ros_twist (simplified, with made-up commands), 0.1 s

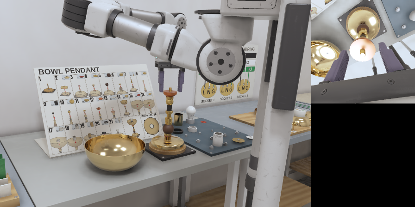R 426 -310 222, 0 1 -100, -84 -54 -1, 58. Base. Camera 179 738 425, 27 -93 -23, -96 -28 4

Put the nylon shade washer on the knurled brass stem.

twist: {linear: {x: -0.124, y: -0.092, z: 0.086}, angular: {x: 0.01, y: 0.01, z: 0.17}}
gripper: {position: 0.046}
cmd_vel: {linear: {x: 0.000, y: 0.000}, angular: {z: 0.00}}
